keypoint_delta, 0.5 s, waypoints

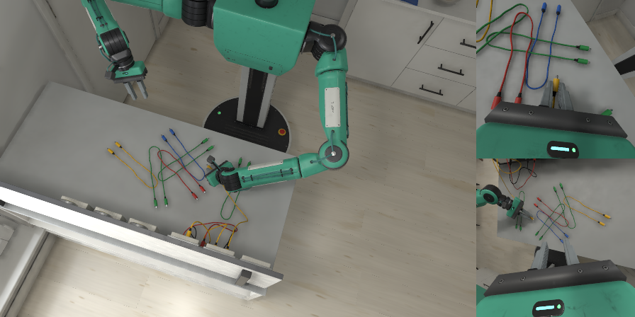R -287 1124 710, 25 89 -37, -96 26 -1, 31. L -33 1425 551, -40 77 49, 78 0 63, 12. Base. Camera 1468, 5 92 39, 100 -6 0

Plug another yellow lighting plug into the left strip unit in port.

R502500501498500499498499499 L597419491435500433471500436 B500501500
